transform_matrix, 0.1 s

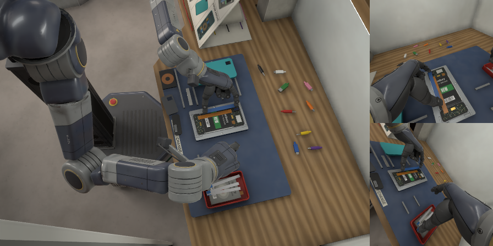R 403 -376 118, 0 0 -100, 77 64 0, 96, tips 15 -12 123, 24 105 124, 6 106 125, -10 41 65, -21 39 60. L 441 -182 57, 8 -46 -89, -99 -17 0, 59, tips 15 3 124, 15 -95 125, 6 -45 63, -10 -43 56, -22 -41 51. Base. Camera 342 -577 920, -2 37 -93, 100 -5 -4
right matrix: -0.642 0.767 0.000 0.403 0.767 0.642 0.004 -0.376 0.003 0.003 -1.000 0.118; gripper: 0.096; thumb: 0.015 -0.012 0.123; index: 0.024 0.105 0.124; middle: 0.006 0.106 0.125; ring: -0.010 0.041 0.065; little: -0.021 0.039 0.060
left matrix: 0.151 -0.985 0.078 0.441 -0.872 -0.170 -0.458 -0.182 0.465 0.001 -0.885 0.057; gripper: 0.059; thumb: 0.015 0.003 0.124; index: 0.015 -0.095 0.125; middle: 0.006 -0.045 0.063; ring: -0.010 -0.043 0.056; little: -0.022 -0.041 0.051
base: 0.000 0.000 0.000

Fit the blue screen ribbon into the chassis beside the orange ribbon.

right matrix: -0.642 0.766 0.000 0.403 0.766 0.642 0.004 -0.375 0.003 0.003 -1.000 0.118; thumb: 0.015 -0.011 0.123; index: 0.024 0.105 0.125; middle: 0.006 0.107 0.125; ring: -0.010 0.041 0.066
left matrix: 0.151 -0.985 0.079 0.428 -0.871 -0.170 -0.460 -0.207 0.467 0.001 -0.884 0.053; gripper: 0.043; thumb: 0.015 -0.013 0.126; index: 0.015 -0.079 0.126; ring: -0.010 -0.044 0.056; little: -0.021 -0.041 0.052
